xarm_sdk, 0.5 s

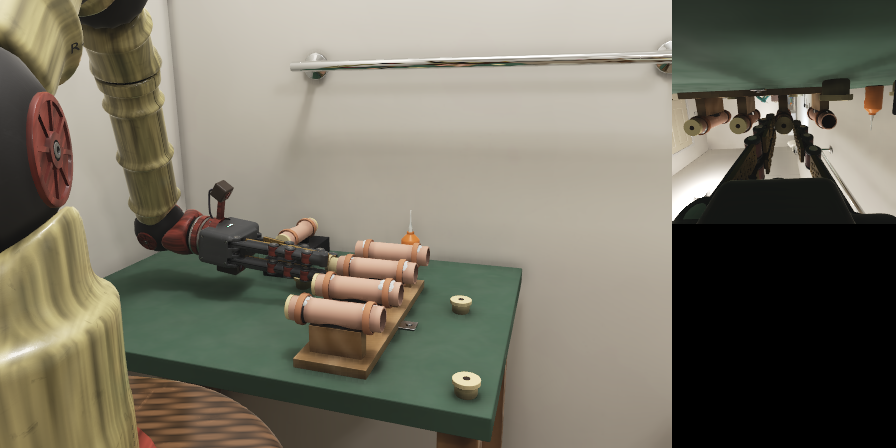R 572 -180 65, -38 -92 -12, 92 -38 0, 28. Camera -233 -183 336, 97 -3 -26, -4 -100 -2
arm.set_servo_cartesian([572.5, -180.2, 64.9, -179.3, 82.8, 68.1])
arm.set_gripper_position(178)

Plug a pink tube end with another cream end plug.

arm.set_servo_cartesian([568.6, -187.4, 65.8, -179.5, 82.8, 68.0])
arm.set_gripper_position(115)
